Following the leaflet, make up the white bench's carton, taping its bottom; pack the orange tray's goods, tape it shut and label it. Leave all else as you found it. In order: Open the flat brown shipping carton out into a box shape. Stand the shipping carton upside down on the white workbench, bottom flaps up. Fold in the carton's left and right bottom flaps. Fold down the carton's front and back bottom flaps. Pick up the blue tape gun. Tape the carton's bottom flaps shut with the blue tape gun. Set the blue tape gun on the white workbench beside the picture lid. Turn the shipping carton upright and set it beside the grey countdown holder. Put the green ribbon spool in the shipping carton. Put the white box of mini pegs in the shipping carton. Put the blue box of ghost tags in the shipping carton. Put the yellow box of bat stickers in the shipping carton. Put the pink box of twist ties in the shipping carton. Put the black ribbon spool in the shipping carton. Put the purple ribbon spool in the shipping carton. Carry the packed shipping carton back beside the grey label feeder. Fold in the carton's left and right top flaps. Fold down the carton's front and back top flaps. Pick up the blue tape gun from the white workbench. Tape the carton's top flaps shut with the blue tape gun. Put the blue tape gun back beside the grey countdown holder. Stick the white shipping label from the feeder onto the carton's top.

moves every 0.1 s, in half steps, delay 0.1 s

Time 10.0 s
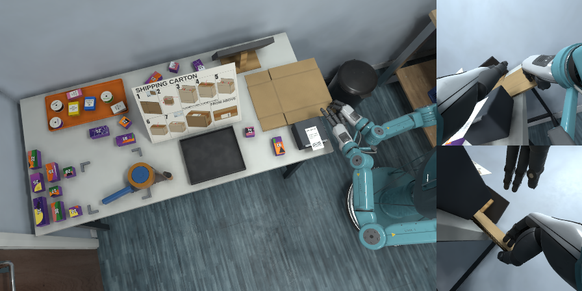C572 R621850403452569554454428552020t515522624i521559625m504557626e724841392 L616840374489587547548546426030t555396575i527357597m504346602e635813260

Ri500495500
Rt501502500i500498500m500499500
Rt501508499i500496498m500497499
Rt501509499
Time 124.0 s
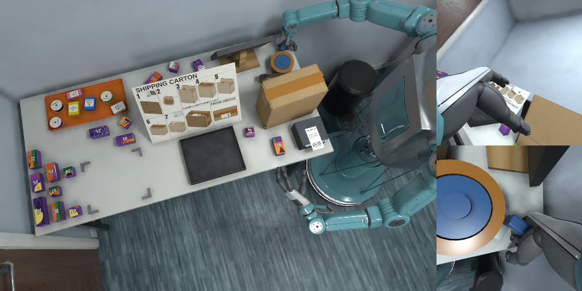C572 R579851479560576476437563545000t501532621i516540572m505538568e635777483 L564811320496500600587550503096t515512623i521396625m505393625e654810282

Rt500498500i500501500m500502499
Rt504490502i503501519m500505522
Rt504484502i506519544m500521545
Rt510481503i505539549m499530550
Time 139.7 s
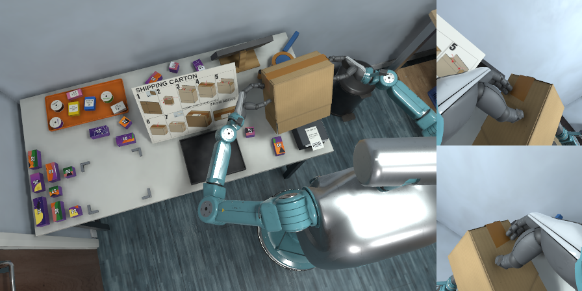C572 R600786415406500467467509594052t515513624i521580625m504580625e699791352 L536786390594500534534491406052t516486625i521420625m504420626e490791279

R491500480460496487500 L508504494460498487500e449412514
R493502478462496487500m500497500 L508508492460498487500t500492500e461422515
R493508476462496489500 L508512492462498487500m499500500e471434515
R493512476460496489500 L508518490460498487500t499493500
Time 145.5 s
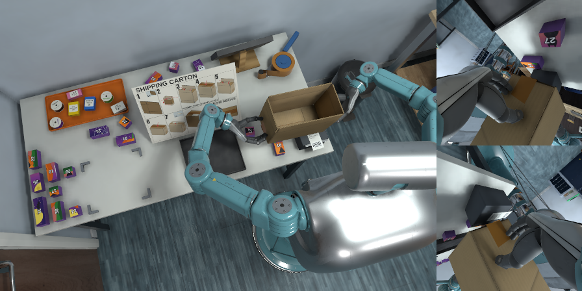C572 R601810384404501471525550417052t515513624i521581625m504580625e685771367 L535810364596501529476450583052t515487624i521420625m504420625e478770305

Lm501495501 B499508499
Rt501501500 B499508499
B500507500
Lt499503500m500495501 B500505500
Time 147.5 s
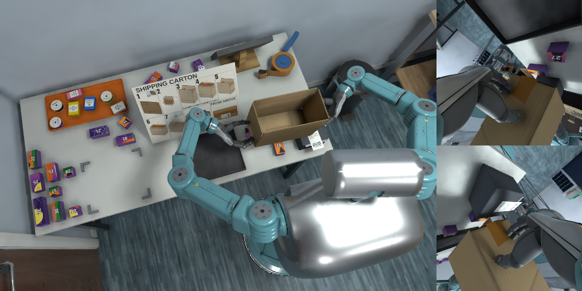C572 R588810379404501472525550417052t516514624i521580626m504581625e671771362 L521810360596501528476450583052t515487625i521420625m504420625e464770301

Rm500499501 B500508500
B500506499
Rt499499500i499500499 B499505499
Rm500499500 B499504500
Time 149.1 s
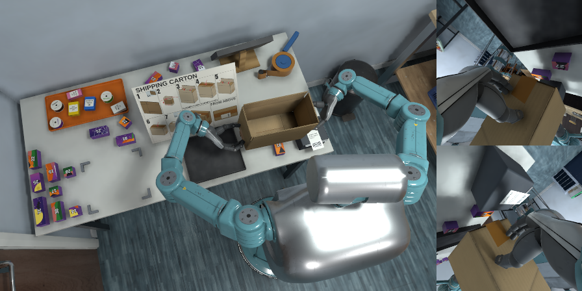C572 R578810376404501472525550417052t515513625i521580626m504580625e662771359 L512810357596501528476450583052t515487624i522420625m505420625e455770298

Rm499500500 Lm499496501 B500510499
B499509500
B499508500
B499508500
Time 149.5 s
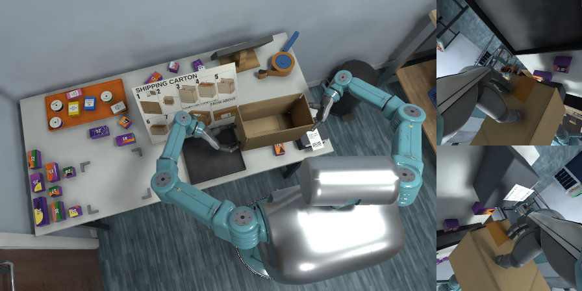C572 R575810374404501472524550417052t515514624i522581626m504580625e658771357 L508810356596501528476450583052t515487624i522420625m504420625e451770296

Lt501502500 B500507499
Ri500500499 B500505499
B500503500
B500502500
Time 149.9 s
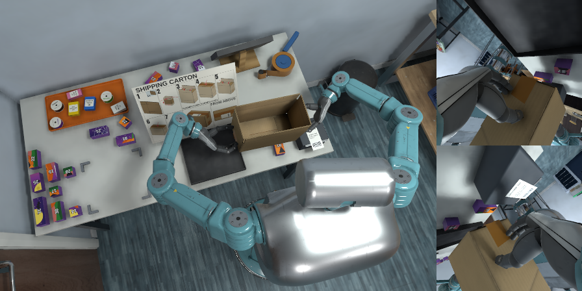C572 R572810374404501473524550417052t515513624i522580625m504580625e656771356 L506810355596500528476450583052t515487624i522420625m504419625e448770296

hold
Ri500500501 B500501500
Rt499500499m501500501 B500503500
Ri499500501 B499505500
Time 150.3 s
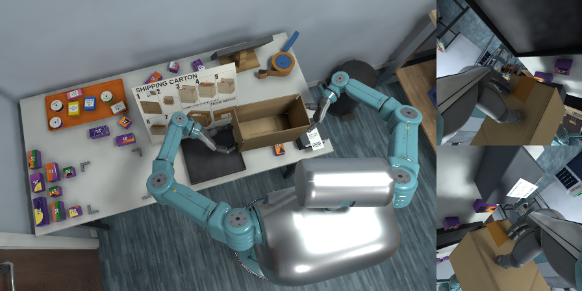C572 R572810373404500473524550417052t515513624i522580625m503580625e655771356 L505810355596501528476450583052t515487624i522420625m504419625e447770295

Rm501500501 B499506500
B500507500
R490496498500502502500i499499500 B500508499
Rt499499501 Li499500500 B499509499
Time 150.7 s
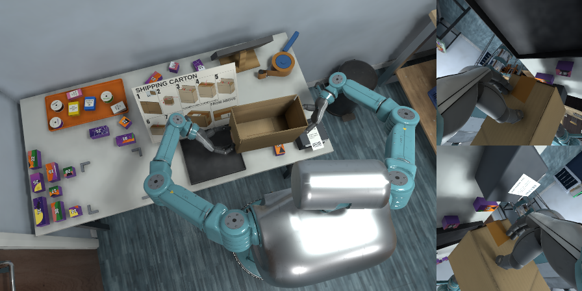C572 R569810372404501472525550417052t515513624i521581626m504581625e652771355 L503810354596501527477450583052t515487624i521420625m504420625e445770295

B499509499
B500509500
B500510500
Ri500499500 B499510499
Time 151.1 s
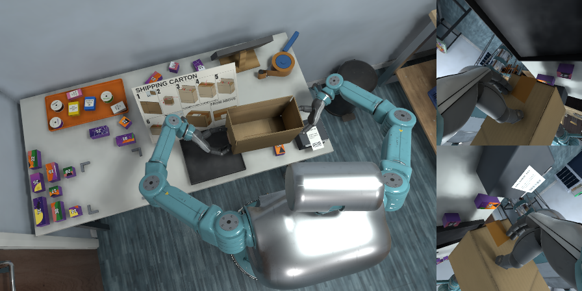C572 R565810371404501473524550417052t514513624i521581625m504580625e649771353 L499810353596501527477450583052t515487624i521420625m504420625e441770294

Li501500500 B499509499
Rt500499500 Lm500496502 B499509500
R490498500t501500500 B500508500
Lt500501500 B500506499
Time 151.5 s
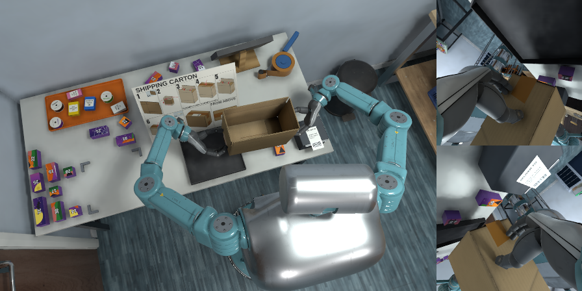C572 R562810370404501473524550417052t515513624i521580625m504580625e645771352 L495810351596501527477450583052t515487624i521420625m504420625e437770292

Rm500501501 B500505499
B500504500
Ri500499500
hold
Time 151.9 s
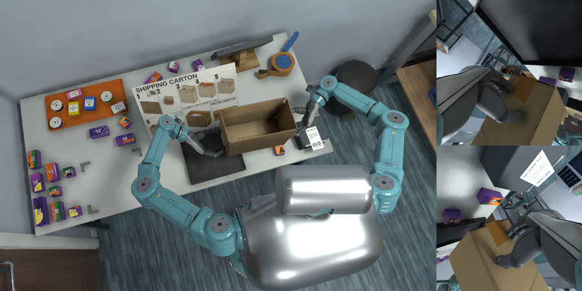C572 R560810369404501473524550417052t515513624i521580625m504580625e643771351 L493810351596501527477450583052t516487624i522420625m504420625e435770292

Rm500502501 B499501500
B499503500
Rm499502501 L510498502500500498500t499501501 B500505500
B500506499
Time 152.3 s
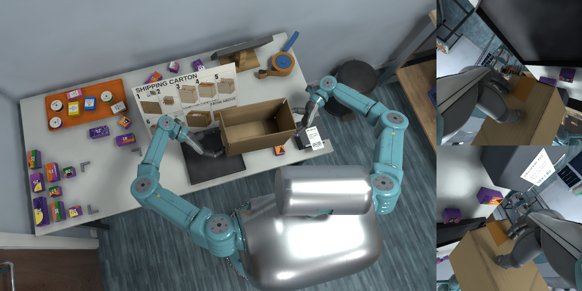C572 R559810369404501473524550417052t515513624i521581625m504580625e642771351 L493810350596501527477450583052t516487624i522420625m504420625e435770292

B500507499
Lm500496501 B499508500
Rt500501500 B499509500
Ri500498500 Lt499502500 B499510499
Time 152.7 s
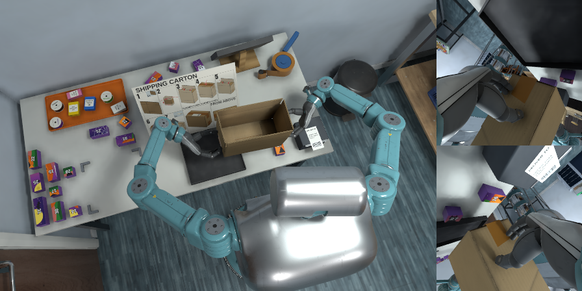C572 R556810368404501473524550417052t515513624i521581625m504580625e640771350 L490810350596500527477450584052t515487625i522420625m504420626e432770291

B500510499
Lt499502499 B500510500
B499509500
Rt501500500 B499509499
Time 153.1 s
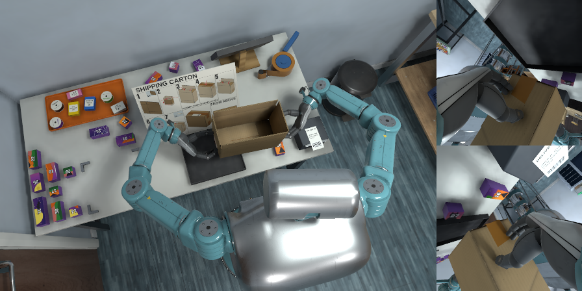C572 R552810367404501473523550417052t515513624i521581625m504580625e635771348 L485810348596500527477450584052t515487625i522420625m504420625e428770290

B500508499
Lt499501500 B500508500
Rm500502501 B499507500
B499505500
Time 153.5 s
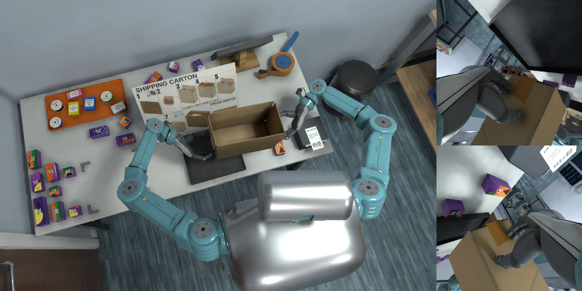C572 R549810365404501473523550417052t515513624i521581625m504580625e632771347 L482810347597500526477450584052t515487624i522420625m504419625e424770289

Ri501498500 B500503500
hold
hold
Ri500497500 Lt499501501 B500501499
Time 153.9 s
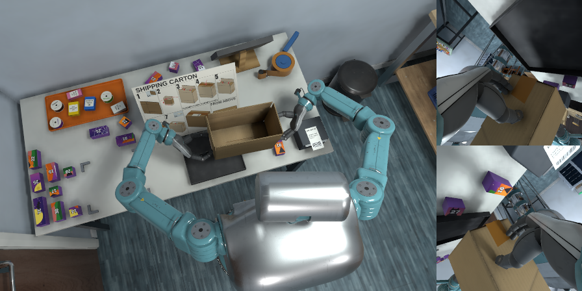C572 R547810365404501473523550417052t515513624i521581625m504580625e630771346 L481810347597500526477450584052t515487624i522420625m504419625e423770289

Rt502500501m499502501 B500503499
B499505500
B499507500
Rt502500500 B500508500
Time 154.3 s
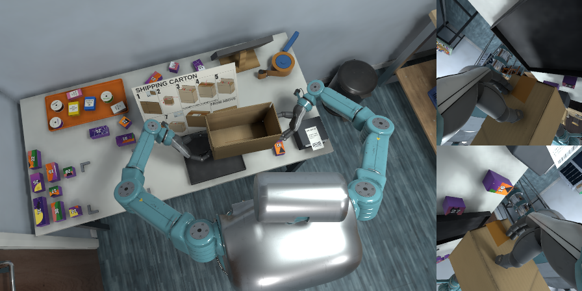C572 R546810365403500474523550417051t515514625i521580625m504580625e630771346 L480810347596500527477450584052t515486625i522420625m504419625e422770288

Ri500499500 Lm501496500 B500508499
B499509499
Lt499502500m501497501 B499509500
Lm500497501 B500510500
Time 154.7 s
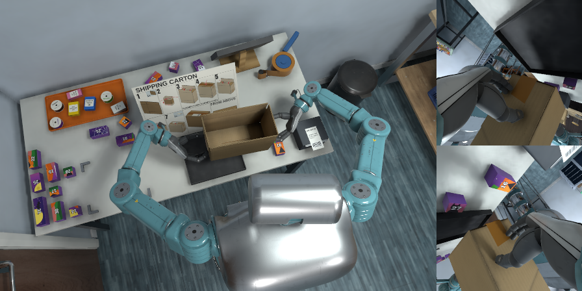C572 R543810363403500474523550417051t515514625i521580625m504581625e626771344 L476810346596500527477450584052t515487625i522420625m505418625e418770287

Rt502499500 Li499500500m500498501 B500510499
Lt499501499 B499510499
B499509500
Ri499500500 Lm500498501 B499508500
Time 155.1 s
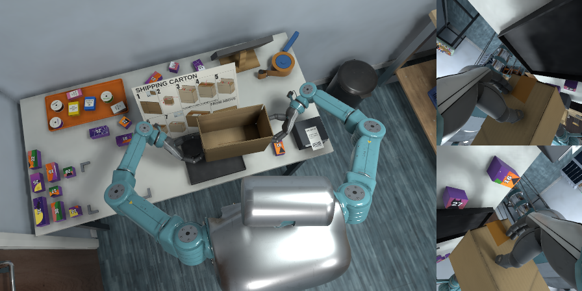C572 R539810362403500474523550417051t515514625i521580625m504581625e622771343 L472810344597500526477450584053t515487624i521420625m504419625e414770286

B500507499
Rt501499499 B500506499
B500505500
Lm500499501 B500504500
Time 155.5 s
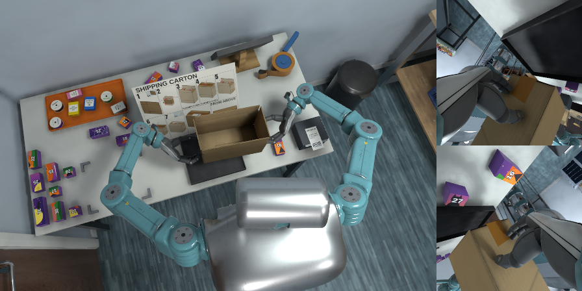C572 R536810361403501474523550417052t516514624i521580625m504581625e619771342 L469810343597500526478450584053t515487624i521420625m504419625e411770286

Rt500499500 Lt499500501
Rt499500501m500500501 Li500500501
Lm500499502 B499501500
B499503500
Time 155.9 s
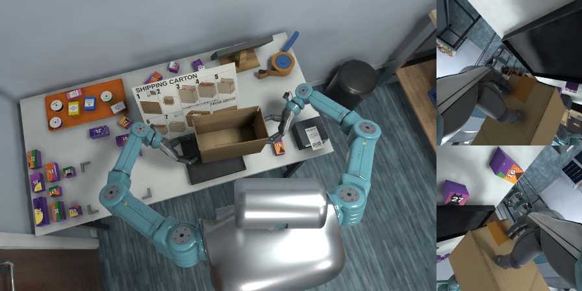C572 R535810361403501474523550417052t516513624i521580625m504581625e618771342 L469810343597501526478450584052t515487624i521420626m504419625e410770285

Rt499500500i501501499 Lt499500500 B500505500
Li501499500 B500506500
Rt498500500i501501500 B500507499
Lm499500501 B499509499
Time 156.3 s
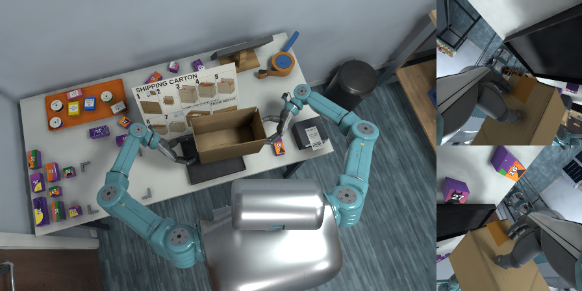C572 R533810360403500474523550416053t516513624i521580625m504581625e616771341 L466810343597501525478450584053t515487625i521420626m504419626e408770285

Ri500500501 B499510500
Rt499501500 Li500500499m499500500 B499510500
B500509499
B500509499
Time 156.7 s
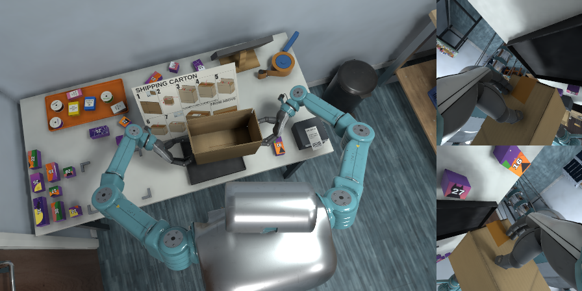C572 R529810359403500474522550416053t515513624i522581626m504581625e613771340 L462810341597500525478450584053t514488625i522420626m504420625e404770283

Ri499499500m501500500 Lt501498500m500499501 B499510500
Rt499501500 B499509500
Li499500500 B500508499
Lt501498500 B500507499
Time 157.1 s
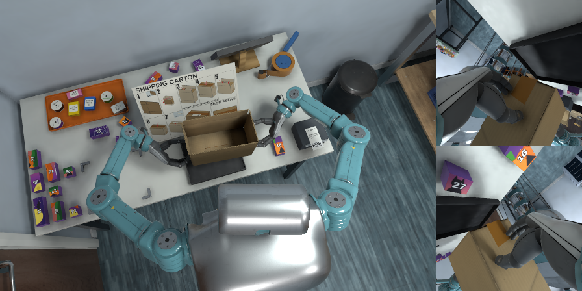C572 R525810357403501475522550416053t515513624i521581626m504581625e609771338 L459810340597500525478450584053t514488624i522419625m504420625e400770282

Lm501499501 B500506500
Rt498502500 B499505500
Rm500500501 Lt501497500 B499504500
hold
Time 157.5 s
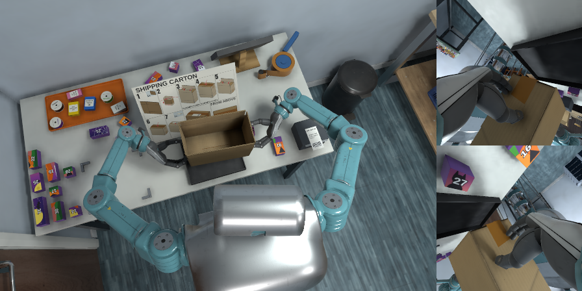C572 R523810357403501475522550416053t515513624i521581625m504581625e606771337 L456810339597500525478450584053t515488624i521419625m504419625e398770282

Ri500498500
Rt499502500 B500501500
Lm499500501 B500503500
Lt502497499 B500505499
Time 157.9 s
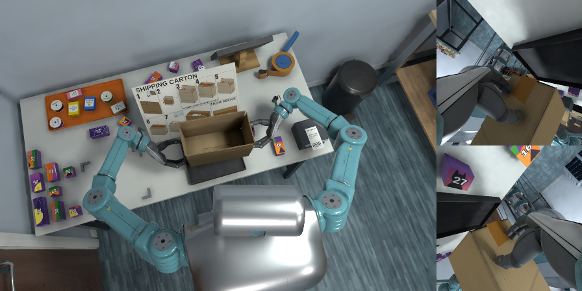C572 R523810357403500475522550416053t515513624i521581625m504581625e606771337 L456810339597500525478450584053t515487624i521419625m505419625e397770281

Rt500502500 B500507499
B500508500
Rm499500500 Lt501498500 B499508500
B499509499
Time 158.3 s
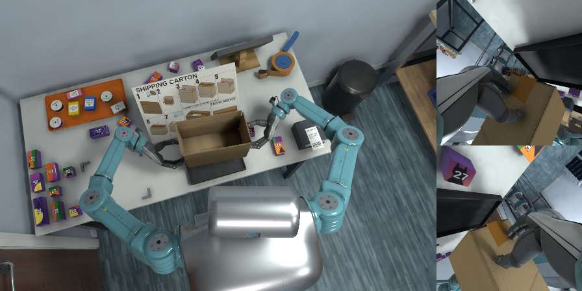C572 R520810356403501475522550416051t515514624i521580625m504580625e603771336 L453810338597500525479450584051t516486624i521419625m504419625e395770281

B499510499
Lt500499501 B500510500
Rm500501501 B500510500
Rt500501500 Lt499499501m500500501 B499509499
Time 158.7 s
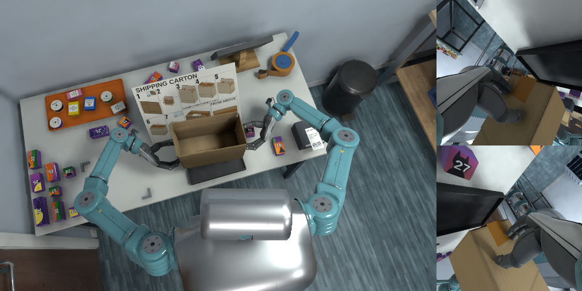C572 R516810354403501475522550416051t515514624i521581625m504580625e599771335 L449810337597500525479450584051t516486624i521419625m504420625e391770280

B499509499
B500508500
Lt499499500 B500507500
B499506499
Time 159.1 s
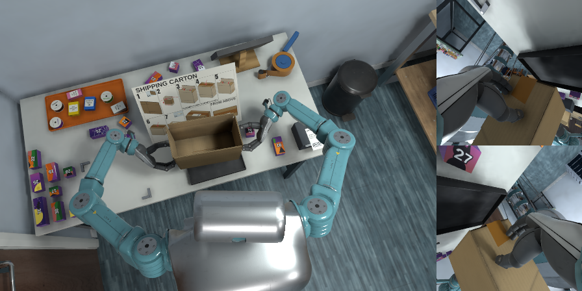C572 R513810353403500475522550416051t515514624i521581625m504580625e596771333 L446810336597500525478450584051t516486625i521419625m504420625e387770279

Ri500498500 B499505499
Lm501499501
Ri500497499
Rt501500500 B500501500
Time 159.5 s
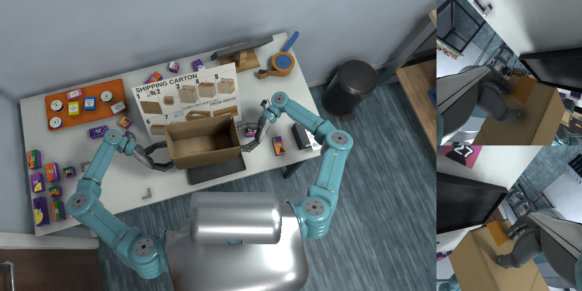C572 R511810353403501476521550416051t515514624i521581625m504580625e594771332 L444810336597500525479450584051t516486625i521419625m504420625e385770278

Rt501500500
Ri500501501m500501501 Lt498500499 B500502500
Ri500502501 B500503500
Ri500502501 Lm500499501 B500504500
